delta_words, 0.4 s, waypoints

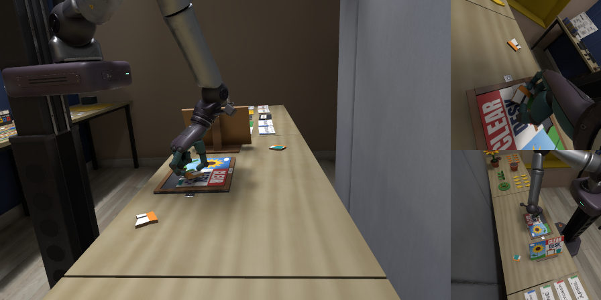R -115 287 787, 0 100 -1, -79 0 -61, 22, tips 17 21 107, 17 71 108, 6 45 63, -10 43 56, -22 42 51. Base. Camera 319, -2 27 96, 100 7 0

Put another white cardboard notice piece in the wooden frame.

R left 50 down 7 away 77 cw 32 close 15t500508498i501492497m500499501r500500500l500500500 B500500500
